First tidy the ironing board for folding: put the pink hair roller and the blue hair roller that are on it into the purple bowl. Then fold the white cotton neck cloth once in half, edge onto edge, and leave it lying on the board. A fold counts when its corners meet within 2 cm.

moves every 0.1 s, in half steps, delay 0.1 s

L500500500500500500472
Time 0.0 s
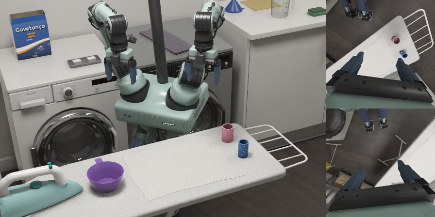C530 R452727705500600500592500461094e427682774 L530719681500600500592500461094e543679752

L503506500496494499500
L508516499490484497500
L514528498482472494500
L517536498477464490500
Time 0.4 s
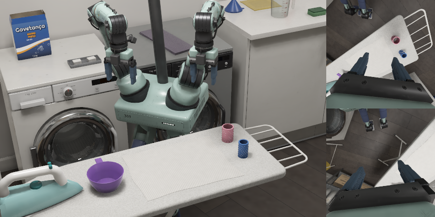C530 R452727705500600500592500461094e428682774 L530720681501600497594498466066e543679753

L518540499474460491500
L518540499474458491500
L518540499473458492500
L518540499473460492500
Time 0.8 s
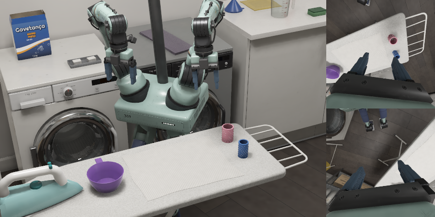C530 R452727705500600500592500461094e427683774 L533727681508598484599490489066e544678762

L520540497472460491500
L521540499473460489500
L521540499473458489500
L522540501474458491500
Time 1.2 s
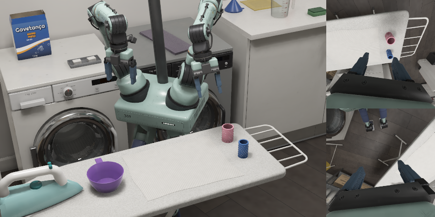C530 R452727705500600500592500461094e428683774 L537734680519594472598485514066e543677769

L522538501473458492500
L522538501474460491500
L522538501474460491500
L522538501474460491500
